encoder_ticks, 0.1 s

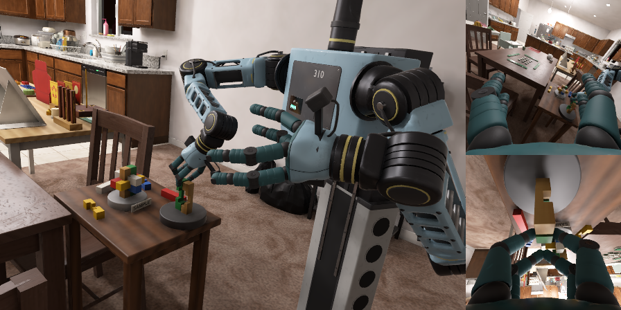R joints 81 41 -111 130 -131 105 -118, 368 -208 878, 32 -47 -82, 85 53 2, 17, tips 19 -15 130, 19 18 131, -19 5 126, -19 -5 126. L joints -17 26 42 133 -72 69 -114, 406 268 1125, 65 -76 -7, -69 -63 36, 112, tips 19 66 131, 19 -66 131, -19 -66 131, -19 66 131. Torso joints 711. Base. Camera 602 697 1251, -38 -88 -30, -92 36 11
2966,2512,782,3527,557,3238,709,17,19,-15,130,19,18,131,-19,5,126,-19,-5,126,1850,2345,2525,3567,1225,2839,745,112,19,66,131,19,-66,131,-19,-66,131,-19,66,131,711,0,0,2048

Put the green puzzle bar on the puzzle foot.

2963,2511,779,3526,553,3236,712,2,19,7,120,19,-18,110,-19,-15,114,-19,15,114,1850,2345,2525,3567,1225,2839,745,112,19,66,131,19,-66,131,-19,-66,131,-19,66,131,711,0,0,2048
